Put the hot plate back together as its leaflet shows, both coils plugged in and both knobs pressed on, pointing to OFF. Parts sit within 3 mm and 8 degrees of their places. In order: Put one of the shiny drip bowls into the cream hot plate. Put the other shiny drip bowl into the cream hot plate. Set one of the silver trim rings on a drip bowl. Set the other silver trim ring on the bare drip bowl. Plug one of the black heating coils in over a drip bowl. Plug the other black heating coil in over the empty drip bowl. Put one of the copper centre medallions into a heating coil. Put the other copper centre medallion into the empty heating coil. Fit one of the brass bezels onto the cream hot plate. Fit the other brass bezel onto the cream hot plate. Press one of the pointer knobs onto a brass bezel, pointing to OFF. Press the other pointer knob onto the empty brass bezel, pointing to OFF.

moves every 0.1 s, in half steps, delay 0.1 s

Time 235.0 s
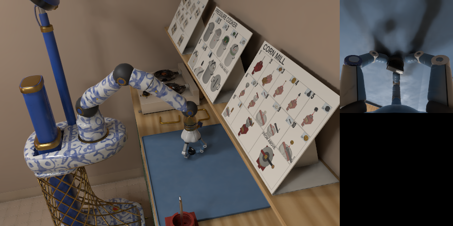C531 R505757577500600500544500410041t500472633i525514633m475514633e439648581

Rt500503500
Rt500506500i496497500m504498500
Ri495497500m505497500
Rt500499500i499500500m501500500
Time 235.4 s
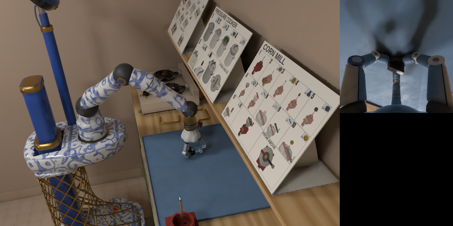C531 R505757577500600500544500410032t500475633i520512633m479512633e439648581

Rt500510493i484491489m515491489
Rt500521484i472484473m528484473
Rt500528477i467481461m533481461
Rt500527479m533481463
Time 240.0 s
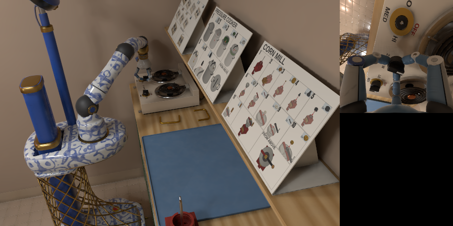C531 R442732747500600499600501509029t500477632i519511632m481512632e426659670

R479504548
R491502523
hold
hold
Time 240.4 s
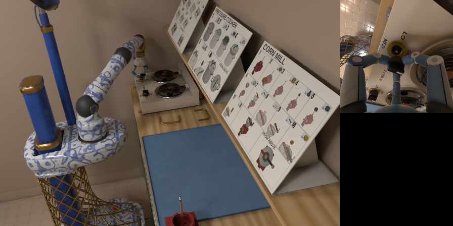C531 R438733755500600500599500510029t500477632i519511632m481512632e423664676

R500498500i465483461
hold
hold
R491500511500498500500
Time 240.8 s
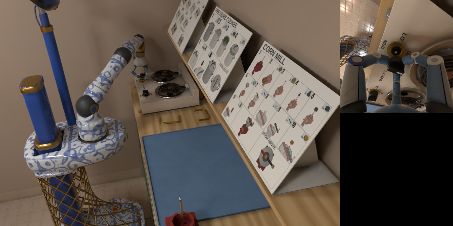C531 R438733756500600500599500510029t500477632i519511632m481512632e423664676

R484500523500496500500
R484504523
R491508511500498500500
R497504502
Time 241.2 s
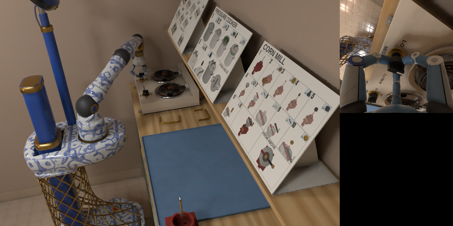C531 R435734759500600500599500512029t500477632i519511632m481512632e420667679

hold
hold
hold
R500504500
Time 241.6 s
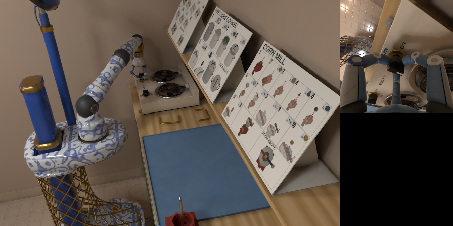C531 R435734759500600500599500513029t500477632i519511632m481512632e420668680

R500508500
R500512500
R502512499
hold
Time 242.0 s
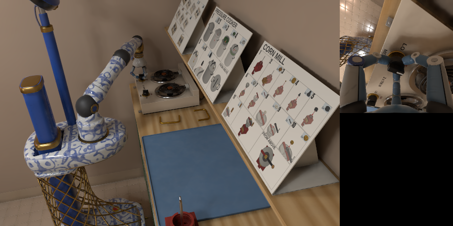C531 R435736759500600500599500513029t500477632i519511632m481512632e420668680

hold
R499500498
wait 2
R500506500
R500512500
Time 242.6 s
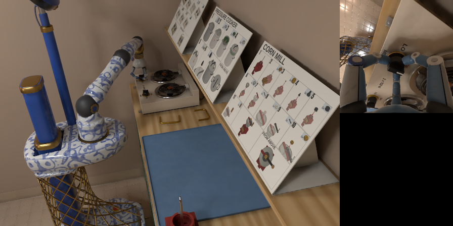C531 R435737759500600500599500513029t500477632i519511632m481512632e420668680

R500516500
R500514500
R500520500
R500526500
